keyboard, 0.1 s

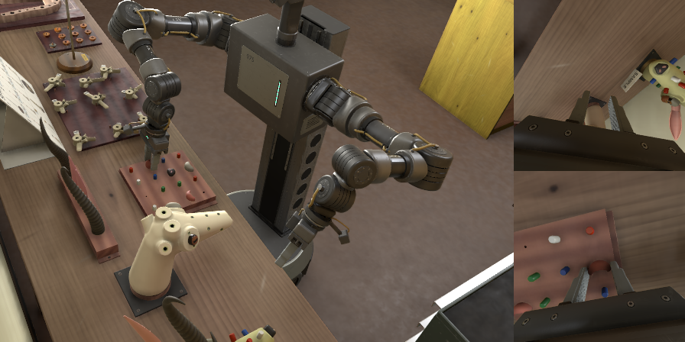R -196 1120 1181, -11 99 -8, -54 0 84, 40. L 195 958 717, -43 86 -28, -36 -45 -82, 34. Base. Camera 1162, 9 68 72, 99 -13 0

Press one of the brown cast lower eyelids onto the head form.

R> r9 e1 x10
